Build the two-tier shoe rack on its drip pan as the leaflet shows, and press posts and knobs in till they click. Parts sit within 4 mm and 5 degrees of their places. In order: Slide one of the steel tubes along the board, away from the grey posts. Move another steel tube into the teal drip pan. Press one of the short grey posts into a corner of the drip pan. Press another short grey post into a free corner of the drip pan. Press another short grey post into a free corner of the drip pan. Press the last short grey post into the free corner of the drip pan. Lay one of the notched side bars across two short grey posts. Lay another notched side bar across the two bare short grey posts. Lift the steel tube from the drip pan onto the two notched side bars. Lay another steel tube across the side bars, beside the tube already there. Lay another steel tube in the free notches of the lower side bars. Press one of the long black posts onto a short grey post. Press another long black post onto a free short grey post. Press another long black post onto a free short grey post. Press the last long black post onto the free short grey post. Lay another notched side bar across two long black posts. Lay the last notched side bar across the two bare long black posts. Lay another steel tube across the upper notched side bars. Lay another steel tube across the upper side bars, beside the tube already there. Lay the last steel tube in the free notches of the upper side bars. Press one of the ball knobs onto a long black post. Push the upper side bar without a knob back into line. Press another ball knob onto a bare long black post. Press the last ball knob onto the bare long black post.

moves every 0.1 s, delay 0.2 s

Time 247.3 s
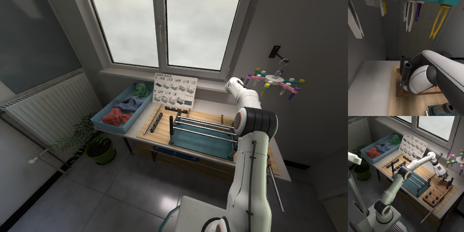C543 R637642418529589535578499437012t521549676i533583678m509583678r486560580l469559573e565569315

R446479489500500500500m499487494
R440480489500499500500
R438483493499497500500
R436487499499496500500
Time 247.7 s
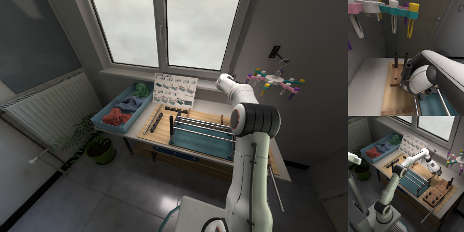C543 R615633414530588536578499438012t521550676i533583678m509583678r486561579l469560572e555559308

R435489502499495501500
R435490503498494501500
R435490503498493500500
R436490504499493500500
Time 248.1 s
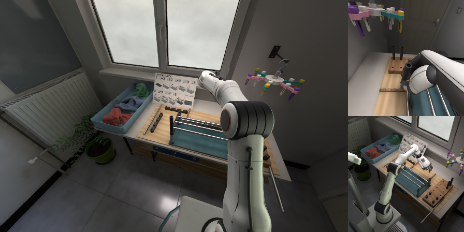C543 R587628415527589537583498444012t521550676i533583678m509583678r486561579l469560572e544555304

R435489504500493500500
R435489504500494501500
R435490504499494501500
R437490504499493500500
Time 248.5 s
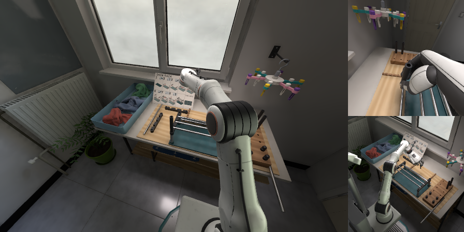C543 R558624417525589539588497452012t521550676i533583678m509583678r486561579l469560572e534556304

R437490503499493500500
R437490503500493500500
R440490504500493501500
R447492503500494501500
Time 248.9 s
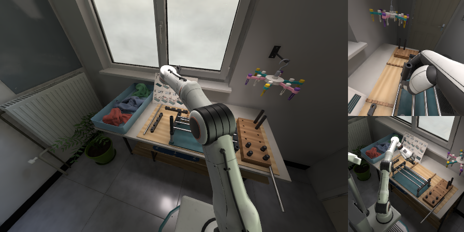C543 R530619418522589540592495461012t521550676i533583678m509583678r486561579l469560572e523561306

R461496502500496500500
R475502501500497500500
R488508501
R497511500
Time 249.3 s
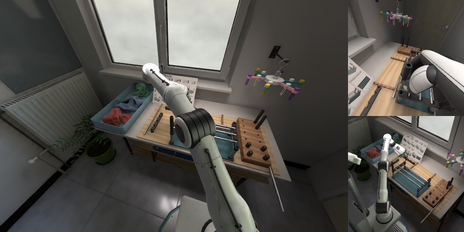C543 R512618419519589540594495466012t521550676i533583678m509583678r486561579l469560572e515568309

R501508499
hold
hold
hold
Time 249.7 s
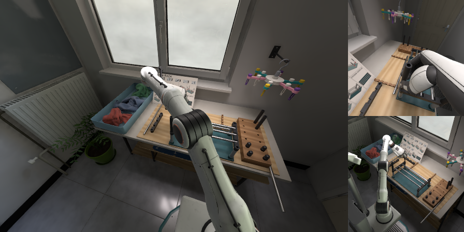C543 R511622420519589541594495467012t521550676i533583678m509583678r486561579l469560572e515568309

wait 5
R501499498
hold
hold
hold
R501499499499500501500
R501501499498500501500
R501503499498500500500
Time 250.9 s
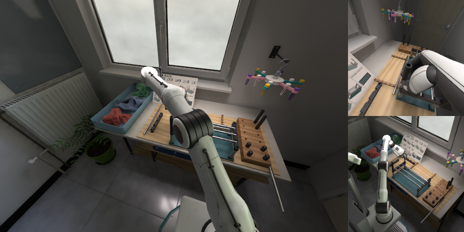C543 R511622419518590540594496467012t521550676i533583678m509583678r486561579l469560572e515568309

R500504499498500500500
R500504499
R501504499
hold
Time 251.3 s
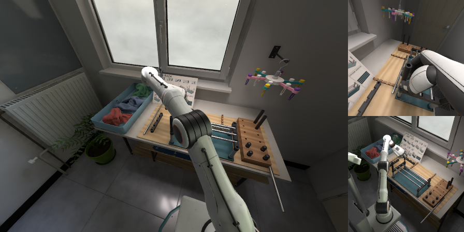C543 R511624420518591537594495467012t521550676i533583678m509583678r486561579l469560572e515570310

hold
hold
hold
hold
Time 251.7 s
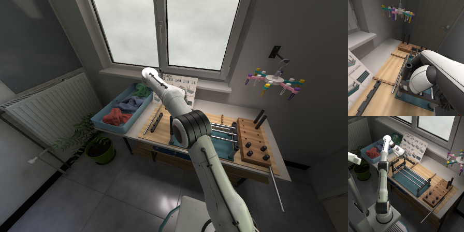C543 R511625420518591537594495467012t521550676i533583678m509583678r486561579l469560572e515570310

R500503499
R500507499
R500509499
R501508498
R501508498
R501507499
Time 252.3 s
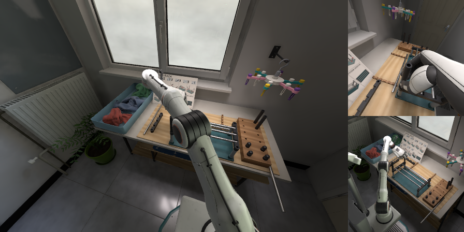C543 R511628420518591538594495467012t521550676i533583678m509583678r486561579l469560572e514570310

hold
R501500498
hold
hold
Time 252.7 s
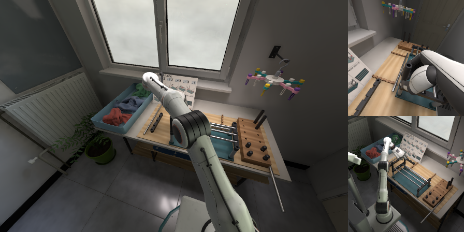C543 R511631420518591537594495467012t521550676i533583678m509583678r486561579l469560572e514570310

Rt502524492i498486495
hold
hold
R501504498t503526491i497485495m499486493
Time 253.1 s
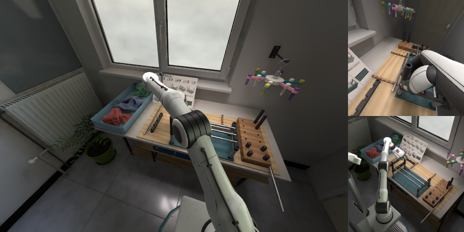C543 R511631420518591537594495467012t521549676i534583678m509583678r486561579l469560572e514570310

R501509498m499485493
R501511499
R501510499i497485494
R500512498
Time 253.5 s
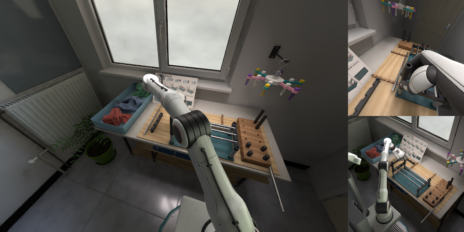C543 R511634420518591538594495467012t521549676i534582678m509583678r486561579l469560572e514571310

R500516499
R501516499t503528490i497487495m499487494
R501514499
R501510499
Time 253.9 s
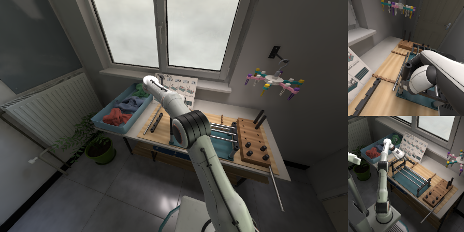C543 R511635420518590539594495467011t522550676i534582678m509583678r486561579l469560572e514570311

R501504499
R501500499
R501497499
R501496499
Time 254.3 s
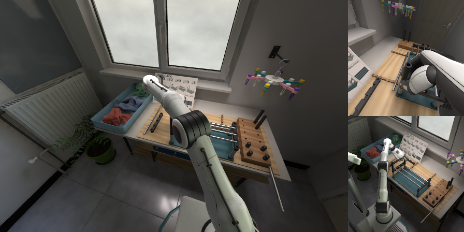C543 R511634420518591538594495467011t521550676i534583678m509583678r486561579l469560572e514571311

hold
hold
R501497498t502514496i498493498m500493497
R501498498t501500500i500499500m500499500
Rt500499500i500501500m500501500
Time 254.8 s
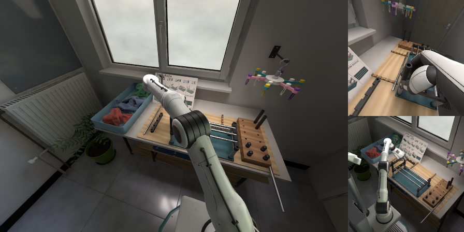C543 R511634420518591537594495467012t521550676i534583678m508583678r486561579l469560572e514571311

Rt500499500i500501500m500502500
R501499499t500499500i500502500m500502500
Rt500498500i500503500m500503500
Rt500494500i500506500m500506500r500498505l501498504
Rl500499505
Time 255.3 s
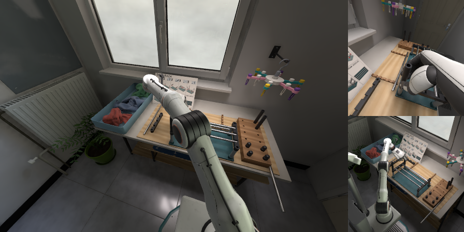C543 R511634420518591538594495467017t521547676i534586678m509586678r486561579l469560572e514571311

R500499497t500497500i499503500r500496506l500498504
R498499494r500498508l501497505
R494499484l502497505
R492499474r500501505l501500502
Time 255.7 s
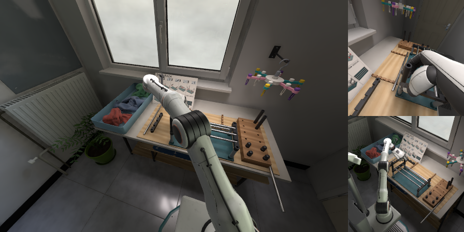C543 R511634419518591538594495467028t521542676i534591678m509591678r486557586l469557577e514570310

R494498471r500500503l501500503
R500498474
R515498482r500500502l500500503
R530498489499499500500l500500502
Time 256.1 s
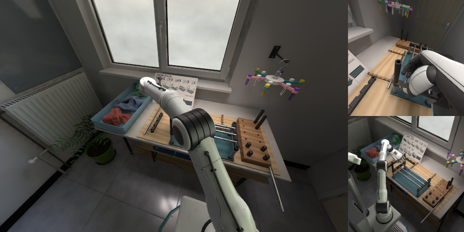C543 R508634409518591538594495467028t521542676i533591678m509591678r486557593l470556582e515561302

R547498492499499501500
R557497490499498501500
R561496489
R562496489499498500500
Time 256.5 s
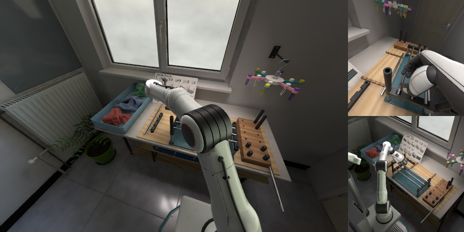C543 R523634405516591538595496469028t521542676i533591678m509591678r486557594l470555585e525551295

R562496490499498500500
R563496490500499500500
R563496490500499500500
R563496489500498500500
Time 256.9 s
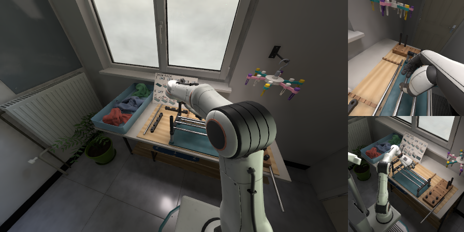C543 R550633401514592538596497473028t521542676i533591678m509591678r486557594l470555585e537544286

R563496489500498500500
R564496490499499500500
R563496490499499499500
R563496490500498499500
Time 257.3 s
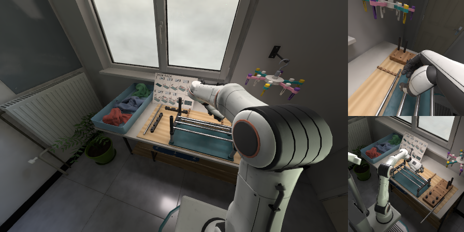C543 R577632397511592538597498476028t521542676i533591678m509591678r486557594l470555585e545540279

R562496490500498500500
R564496490500498500500
R564496490
R564496490500499499500
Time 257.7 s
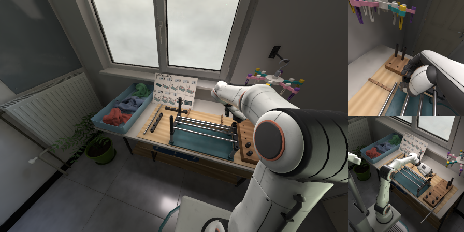C543 R604631393508593537598499480028t521542676i533591678m509591678r486557594l470555585e552539275

R563496491500498499500
R563496492500498499500
R562496498
R558496506501499499500
